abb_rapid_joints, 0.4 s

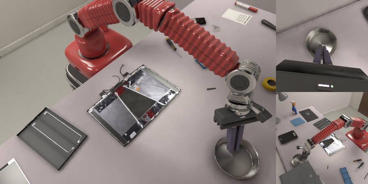R joints -1 54 52 -18 55 -136, 857 -55 52, 34 -24 -91, -58 -82 0, 8. Camera 798 -412 720, -43 39 -82, 74 67 -6
MoveAbsJ [-0.9,54.0,51.7,-17.7,55.1,-136.3], vmax, fine, tool0;
g_MoveTo 7.8;

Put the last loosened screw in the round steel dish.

MoveAbsJ [-2.6,40.7,69.5,-19.4,53.7,-127.7], vmax, fine, tool0;
g_MoveTo 8.9;
